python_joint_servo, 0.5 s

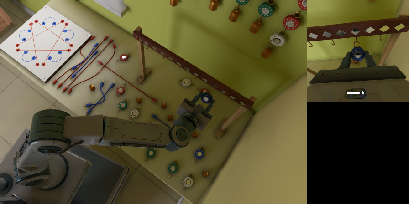R joints 44 27 -16 92 93 47 72, 556 -477 323, 90 -17 -39, -19 -98 0, 41. Torso joints 434. Base. Camera 188 -454 1131, 32 17 -93, 45 -90 -1
arm.servo_j([0.775, 0.478, -0.279, 1.612, 1.616, 0.818, 1.255])
arm.gripper.move(0.041)
torso.move(0.434)
base.move(0.000, 0.000, 0.000)

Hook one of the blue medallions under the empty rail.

arm.servo_j([0.820, 0.561, -0.198, 1.640, 1.960, 0.897, 0.939])
arm.gripper.move(0.037)
